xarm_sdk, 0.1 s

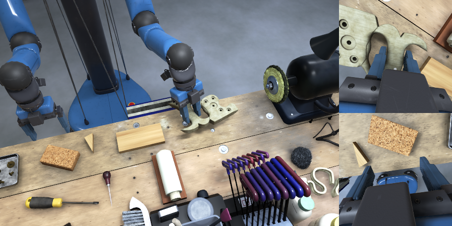R 641 -133 93, 21 3 -98, 1 -100 -3, 94. L 693 323 84, 33 12 -94, 35 -94 0, 37. Camera 1134 128 837, -52 14 -84, 26 97 0
right.set_servo_cartesian([640.9, -132.5, 92.6, -178.1, -12.1, -0.1])
right.set_gripper_position(850)
left.set_servo_cartesian([692.6, 322.7, 84.2, 179.9, -20.4, 20.6])
left.set_gripper_position(336)

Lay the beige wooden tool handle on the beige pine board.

right.set_servo_cartesian([640.8, -132.4, 92.6, -178.1, -12.2, -0.1])
left.set_servo_cartesian([676.1, 274.3, 94.8, 180.2, -20.0, 23.9])
left.set_gripper_position(11)
